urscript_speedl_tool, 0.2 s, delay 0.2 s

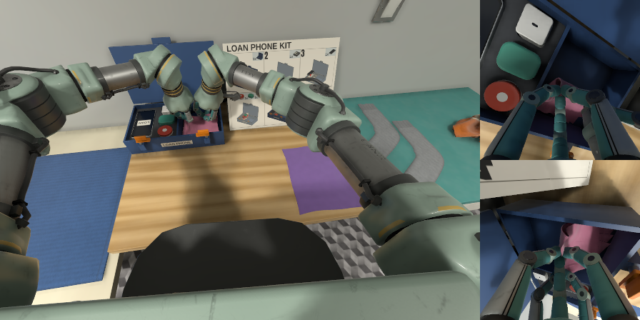R -128 467 559, -27 92 28, -37 16 -91, 1, tips 0 -6 145, 5 9 147, -9 4 147. L -199 467 547, -3 95 31, 39 -28 88, 1, tips 0 9 146, 6 -3 147, -8 -4 146. Base. Head -4 53. Camera 545, 0 80 60, 100 0 0

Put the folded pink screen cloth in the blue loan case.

speedl(in_tool([-0.019, -0.054, 0.049, 0.06, -0.03, 0.00]), a=5) # right
rq_move(165) # right
set_thumb([0.000, 0.000, 0.000]) # right
set_index([0.000, 0.000, 0.000]) # right
set_middle([0.000, 0.000, 0.000]) # right
speedl(in_tool([0.027, 0.040, 0.044, -0.07, 0.01, -0.01]), a=5) # left
rq_move(173) # left
set_thumb([0.000, 0.000, 0.000]) # left
set_index([0.000, 0.000, 0.000]) # left
set_middle([0.000, 0.000, 0.000]) # left
set_base([0.000, 0.000, 0.00])
set_head([0.00, 0.00])
